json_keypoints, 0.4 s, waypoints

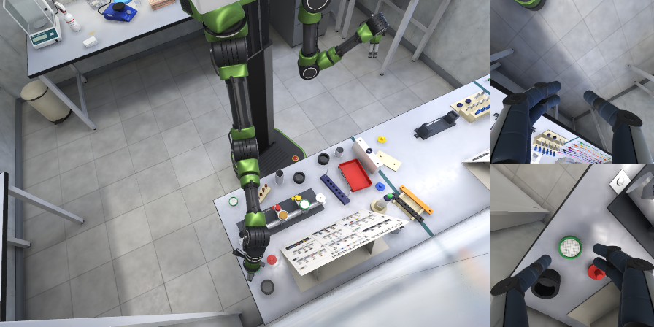R 596 -619 47, -1 1 -100, -48 88 1, 63, tips 0 -41 145, 12 39 146, -12 39 147. L 252 551 207, 9 18 -98, -51 86 11, 34, tips 0 26 145, 12 -25 146, -12 -25 146. Base. Camera 771 -664 1218, -42 25 -87, 66 75 -10
{"right": {"points": [596.9, -620.0, 167.2, 616.0, -655.0, 46.7, 576.4, -582.6, 47.7], "thumb": [0.0, -40.6, 145.2], "index": [11.5, 38.9, 146.5], "middle": [-11.5, 39.3, 146.6]}, "left": {"points": [241.5, 529.6, 324.9, 238.6, 574.4, 210.4, 266.0, 528.1, 204.4], "thumb": [0.0, 26.0, 145.4], "index": [11.5, -25.0, 146.4], "middle": [-11.5, -25.5, 146.1]}, "base": [0.0, 0.0, 0.000]}

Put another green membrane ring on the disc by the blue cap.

{"right": {"points": [596.8, -625.2, 153.2, 616.3, -661.0, 32.9, 576.8, -587.9, 33.5], "thumb": [0.0, -40.8, 145.2], "index": [11.5, 39.2, 146.5], "middle": [-11.5, 39.7, 146.6]}, "left": {"points": [241.1, 530.2, 325.0, 238.6, 574.4, 210.2, 265.9, 528.1, 204.5], "thumb": [0.0, 24.8, 145.1], "index": [11.5, -25.7, 146.1], "middle": [-11.5, -25.4, 146.1]}, "base": [0.0, 0.3, 0.000]}
